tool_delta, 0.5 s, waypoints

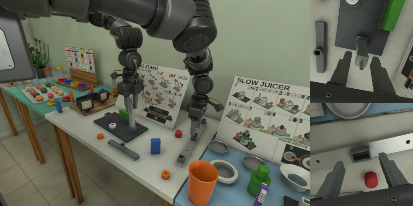R 187 384 594, 0 100 0, -50 0 -86, 58. L -96 308 639, 0 100 0, 64 0 77, 33. Base. Camera 448, 1 41 91, 100 -2 0

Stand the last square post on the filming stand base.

R501500501499500500500 L562527430500500484500 B500500500
